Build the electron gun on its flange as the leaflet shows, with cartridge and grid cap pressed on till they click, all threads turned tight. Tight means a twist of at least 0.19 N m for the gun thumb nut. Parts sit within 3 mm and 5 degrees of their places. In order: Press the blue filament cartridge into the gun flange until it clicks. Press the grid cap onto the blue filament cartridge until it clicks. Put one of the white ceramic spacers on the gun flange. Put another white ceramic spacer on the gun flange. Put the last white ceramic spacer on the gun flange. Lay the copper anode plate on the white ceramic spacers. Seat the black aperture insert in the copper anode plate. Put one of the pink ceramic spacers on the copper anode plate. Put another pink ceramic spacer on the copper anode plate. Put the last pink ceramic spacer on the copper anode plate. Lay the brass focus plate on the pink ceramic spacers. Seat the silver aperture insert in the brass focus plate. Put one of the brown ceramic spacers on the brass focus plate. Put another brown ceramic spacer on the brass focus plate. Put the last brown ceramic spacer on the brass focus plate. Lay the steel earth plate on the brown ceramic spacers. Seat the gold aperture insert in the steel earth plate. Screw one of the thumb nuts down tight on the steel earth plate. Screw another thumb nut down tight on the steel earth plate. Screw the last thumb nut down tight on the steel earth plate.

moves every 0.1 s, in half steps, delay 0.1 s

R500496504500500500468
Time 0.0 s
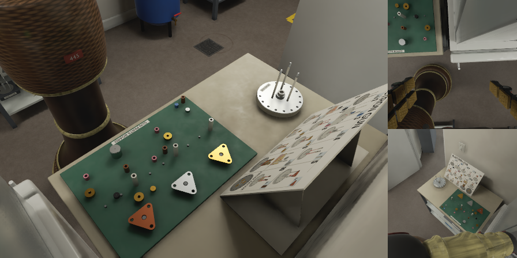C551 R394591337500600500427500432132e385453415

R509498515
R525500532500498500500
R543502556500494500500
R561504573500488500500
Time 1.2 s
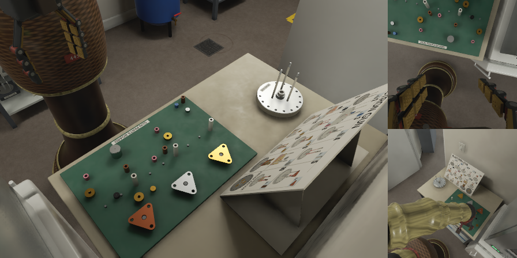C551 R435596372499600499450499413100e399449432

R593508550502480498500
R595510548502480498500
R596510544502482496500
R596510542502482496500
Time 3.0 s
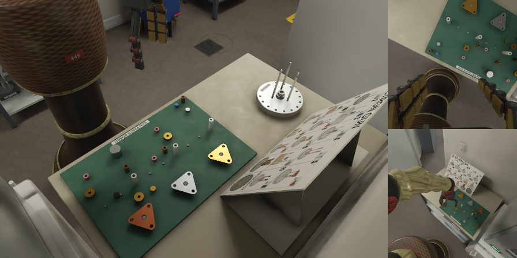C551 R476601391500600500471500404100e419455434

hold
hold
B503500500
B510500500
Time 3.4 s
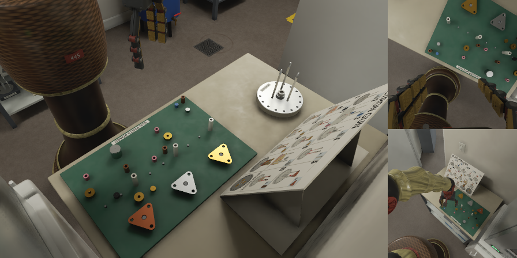C551 R476601391500600500471500404100e419455433

R498498498 B519500500
B525500500
B526500500
B523500500
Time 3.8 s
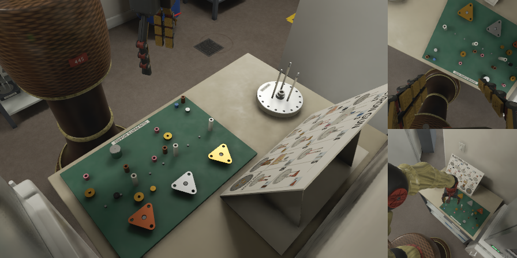C551 R483602383500600500471500404100e426455426

B515500500
hold
hold
hold
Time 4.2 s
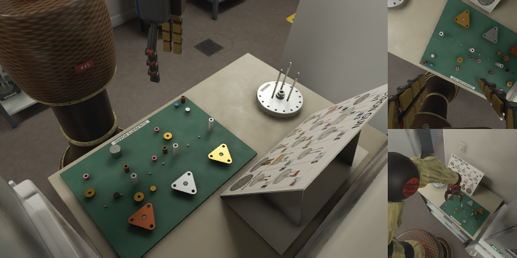C551 R485601381500600500471500404100e427454425

hold
hold
R505516510500492500460
R505532532500480500460
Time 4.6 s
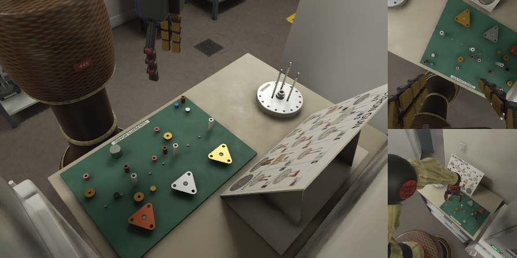C551 R485601381500600500472500404100e428455424

R506546548500458500460
R511554553500438498500
R511562553502428498460
R510564549502426498460
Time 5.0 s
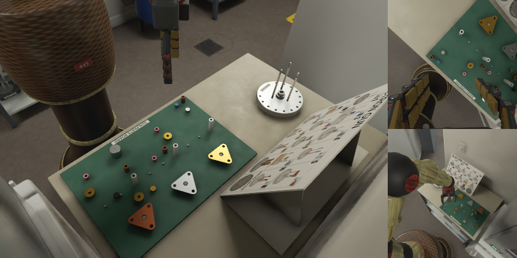C551 R488615392500600500515500401082e436460424

R510568541502426498460
R507570536502426498460
R504574528500426498461
R502576520500428498500
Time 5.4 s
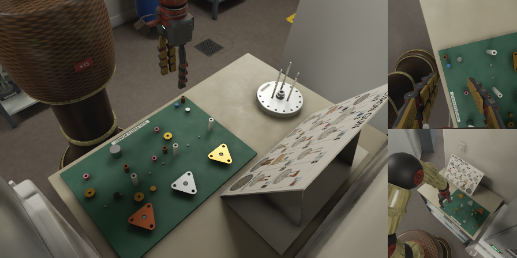C551 R491631400500600500565500424058e447470423

R499572512500444498500
R497562506500464498500
R496544504500482498500
R496528502
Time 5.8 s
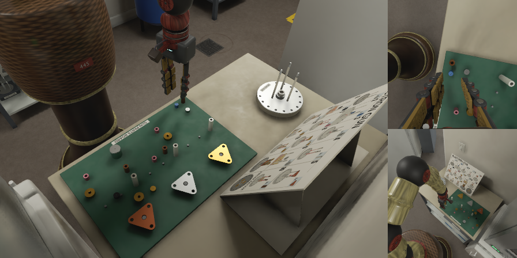C551 R491644402500600500585500447031e453478421

R496510500
hold
R498496500
hold
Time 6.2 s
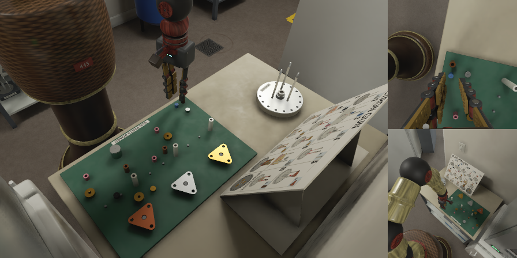C551 R491647402500600500585500448025e455481420

R498500500
R498512500
R496528500
R496536500
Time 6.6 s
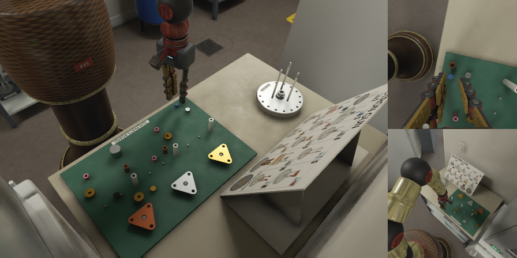C551 R491650402500600500585500448025e457484419

R498534500500500500500
R496526502
R496514502
R496504500
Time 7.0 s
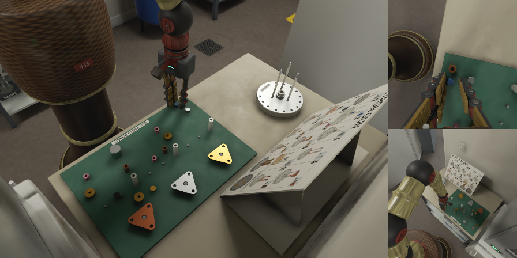C551 R491657402499600500585501448025e460489418

hold
hold
R498498500500500500475
hold
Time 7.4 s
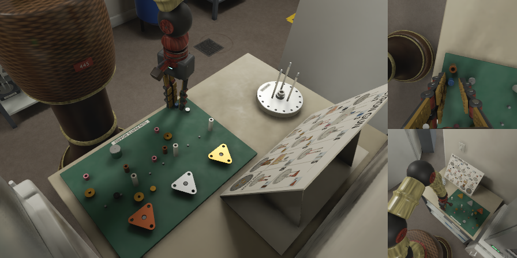C551 R491657402500600500585500448025e460489418

hold
hold
hold
hold
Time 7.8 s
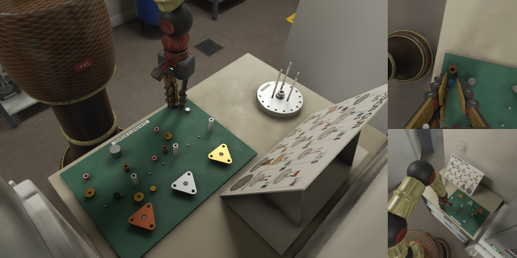C551 R491657402500600500585500448011e460489418

hold
hold
hold
hold
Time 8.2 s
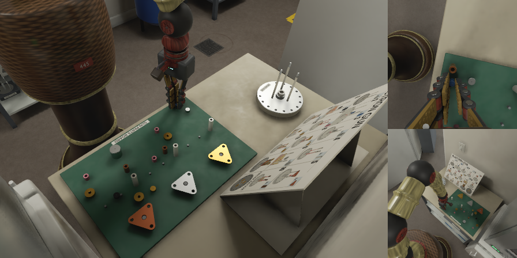C551 R491657402500600500585500448010e460489418

hold
hold
R498472500
R500446500500502500500
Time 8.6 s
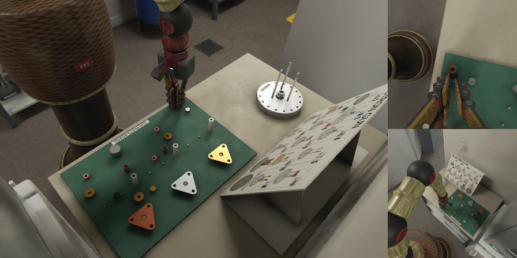C551 R491656402500600500585500448009e459488418

R518424502500508500500
R539416507500518500500
R567426508500530500500
R587444510502540502500
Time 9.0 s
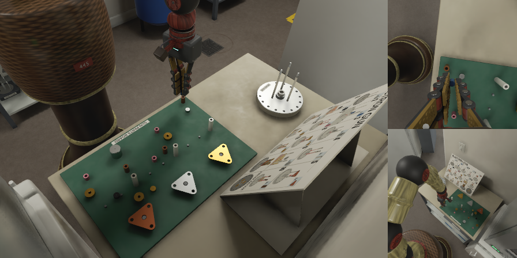C551 R500639404500600499577499437009e455477424

R599460509502546502500
R601466511500546500500
R599468511500546498500
R597466511500546498500
